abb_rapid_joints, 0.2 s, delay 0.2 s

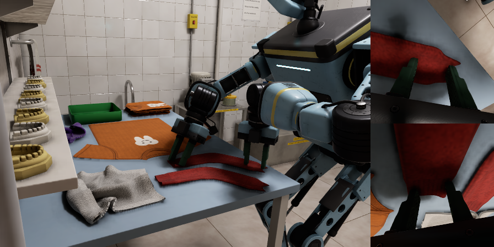R joints 90 10 -68 90 36 -81 45, 588 36 778, 46 21 -86, -41 91 0, 38. L joints 103 36 -87 130 -107 94 -46, 364 118 778, 1 1 -100, -67 75 0, 42. Torso joints 336. Base. Camera 828 797 1129, -31 -91 -28, -95 32 3
T_ROB_R: MoveAbsJ [90.1,10.3,-68.4,90.3,36.3,-81.3,44.9], vmax, fine, tool0;
T_ROB_R: g_MoveTo 38.2;
T_ROB_L: MoveAbsJ [103.0,36.2,-86.9,129.7,-107.3,93.9,-45.7], vmax, fine, tool0;
T_ROB_L: g_MoveTo 42.0;
Set_torso [336.0];
Set_base [0.0,0.0,0.0];

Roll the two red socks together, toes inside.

T_ROB_R: MoveAbsJ [89.7,10.2,-68.6,89.8,36.0,-80.7,44.7], vmax, fine, tool0;
T_ROB_L: MoveAbsJ [102.5,36.2,-87.4,129.3,-108.2,93.4,-46.0], vmax, fine, tool0;
